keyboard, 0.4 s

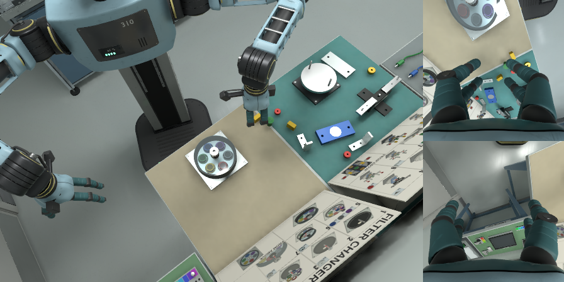R -423 761 190, 0 100 0, 96 0 28, 112, tips 19 -66 131, 19 66 131, -19 66 131, -19 -66 131. L 42 807 440, -1 100 -1, -10 1 100, 41, tips 19 28 131, 19 -29 131, -19 -28 131, -19 28 131. Base. Camera 995, -9 91 40, 100 10 0

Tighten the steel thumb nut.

L> d24 r3 w13 q1
